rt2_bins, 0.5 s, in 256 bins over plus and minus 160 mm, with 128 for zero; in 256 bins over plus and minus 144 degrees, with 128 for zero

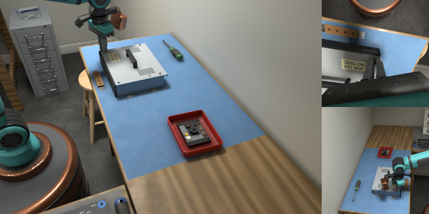R 518 5 70, -1 0 -100, -24 97 0, 8. Camera 195 -957 633, 40 62 -67, 85 -52 3

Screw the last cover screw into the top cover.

0 128 128 128 128 128 78 254
